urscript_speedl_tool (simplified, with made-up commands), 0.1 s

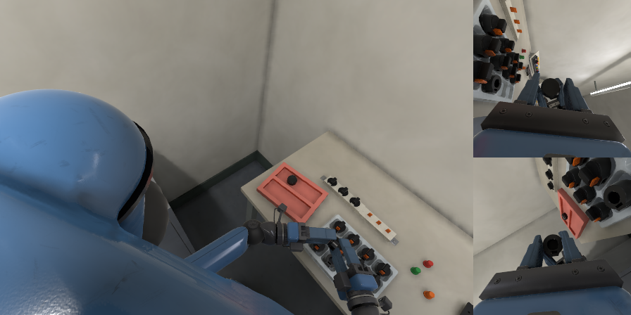R 297 676 177, -2 25 97, -28 93 -24, 38. L 271 675 208, 99 -7 -9, -8 -99 -7, 49. Base. Camera 1603, 0 80 59, 100 0 0

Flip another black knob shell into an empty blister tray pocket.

right: speedl(in_tool([0.006, -0.002, -0.004, 0.00, 0.00, 0.00]), a=5)
right: rq_move(167)
left: speedl(in_tool([0.005, -0.003, -0.005, 0.00, 0.00, 0.00]), a=5)
left: rq_move(123)
set_base([0.000, 0.000, 0.00])
